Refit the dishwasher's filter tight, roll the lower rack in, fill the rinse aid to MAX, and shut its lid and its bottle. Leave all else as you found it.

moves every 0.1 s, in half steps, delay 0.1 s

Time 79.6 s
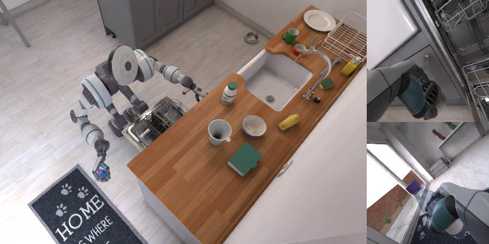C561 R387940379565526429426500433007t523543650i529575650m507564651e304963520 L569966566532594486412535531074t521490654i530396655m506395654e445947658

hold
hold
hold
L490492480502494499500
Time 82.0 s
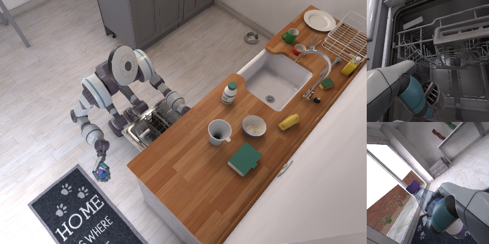C561 R387940379565526429426500433007t523543650i529575650m507564651e304964520 L571969484538554425428568513074t523490654i529396655m506395654e461970620

L554536426516538510500e693416512
L548536428522532510500e690404498
L541536432528526510500e675398484
Rt507544478i500482495m500489494 L529542432534518508500e650406465
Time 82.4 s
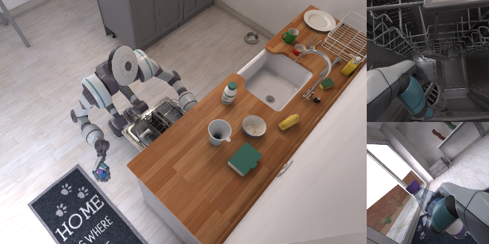C561 R387940379565526429426500433007t523543650i529575650m507564651e304964520 L579977468516564425431561538074t522490654i529396655m506395654e498956621

L520546431538512507500e618426443
L503552432541506504500e582458428
L487556433542500501500e550486419
L471558436542492495500e520512412
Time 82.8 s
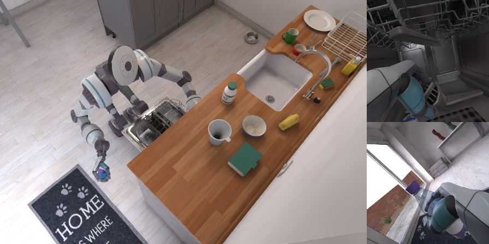C561 R387941379565526429426500433007t522543650i530575651m508564650e304964520 L581989454509582444432546557074t522490654i529396655m506395654e522942609

L462558439541486491500
L455554445537484490500
L456548453532484490500
L464536465524486490500
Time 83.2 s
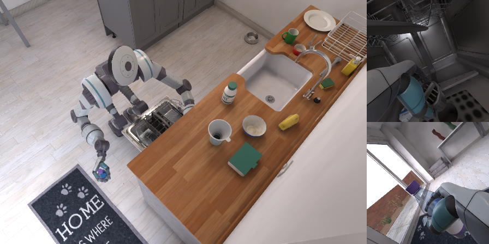C561 R387941378565526429426500433007t522543650i530575651m508564650e304964520 L574999443518593469429534561074t522490654i529396655m506395654e522948591

L472526477517488493500
L484514488509492495500
hold
L498500501501500497500
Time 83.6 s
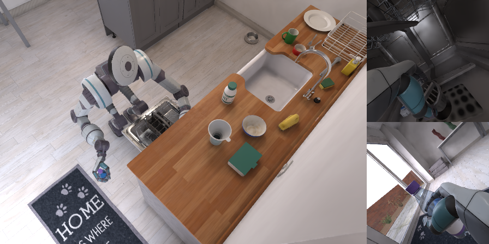C561 R387940378565526429426500433007t522543650i530575651m508564650e304964520 L569999440524595480426531559074t522490654i529396655m506395654e516954580

L501500502
hold
Rt509544478
L501506497502492506500t501463494i500525497m501513498
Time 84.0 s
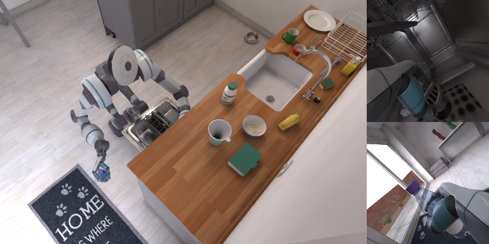C561 R387940378565526429426500433007t522543650i530575651m508564650e304964520 L569999440525595481426532560074t522490654i529396655m506395654e516954579

L504516492506482511500t502458492i500527496m501514497e493506464
L506526487509468516500t502457492i500528496m501516498e484514436
L510534484511454522500i500529496e473518410
L510538486511444522500e463518398
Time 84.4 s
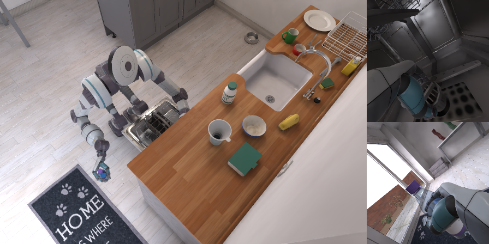C561 R387940379565526429426500433007t522543650i530575651m508564650e304964520 L570999438519598488415522548073t521489654i530396655m506395655e514956573

L511530488507440517500e462514399
L510524491504438513500e460510401
L510522491504438511500e464502400
L508524493503438510500e467492402
